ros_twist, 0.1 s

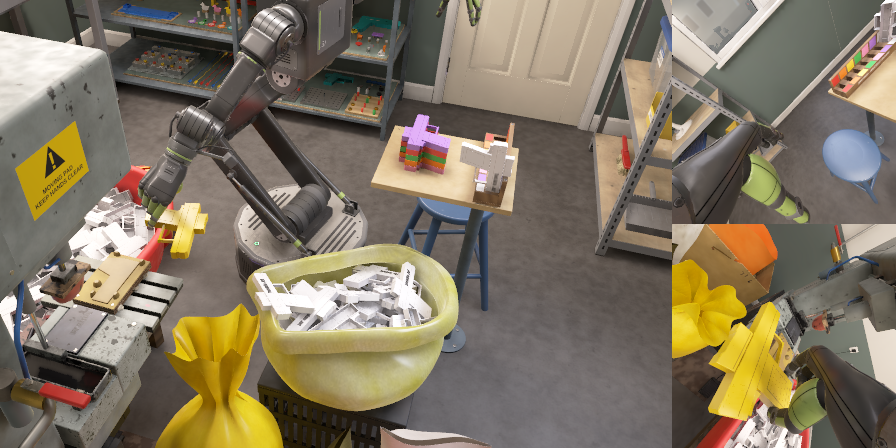R 89 -770 110, -39 -12 -91, 28 -96 1, 28, tips 15 17 124, 16 75 125, 6 45 63, -10 43 56, -22 41 51. L 364 339 262, 0 0 -100, -100 0 0, 96, tips 15 12 123, 21 -106 124, 4 -106 125, -13 -107 122, -28 -104 102. Base. Camera 899 -1493 975, -34 68 -65, 88 48 4

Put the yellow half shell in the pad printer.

right_twist: {linear: {x: -0.246, y: -0.062, z: -0.029}, angular: {x: -0.04, y: -0.01, z: -0.71}}
right_gripper: {position: 0.013}
right_thumb: {thumb_x: 0.000, thumb_y: 0.000, thumb_z: 0.000}
right_index: {index_x: 0.000, index_y: 0.000, index_z: 0.000}
right_middle: {middle_x: 0.000, middle_y: 0.000, middle_z: 0.000}
right_ring: {ring_x: 0.000, ring_y: 0.000, ring_z: 0.000}
right_little: {little_x: 0.000, little_y: 0.000, little_z: 0.000}
left_twist: {linear: {x: 0.000, y: 0.000, z: 0.000}, angular: {x: 0.00, y: 0.00, z: 0.00}}
left_gripper: {position: 0.096}
left_thumb: {thumb_x: 0.000, thumb_y: 0.000, thumb_z: 0.000}
left_index: {index_x: 0.000, index_y: 0.000, index_z: 0.000}
left_middle: {middle_x: 0.000, middle_y: 0.000, middle_z: 0.000}
left_ring: {ring_x: 0.000, ring_y: 0.000, ring_z: 0.000}
left_little: {little_x: 0.000, little_y: 0.000, little_z: 0.000}
cmd_vel: {linear: {x: 0.000, y: 0.000}, angular: {z: 0.00}}
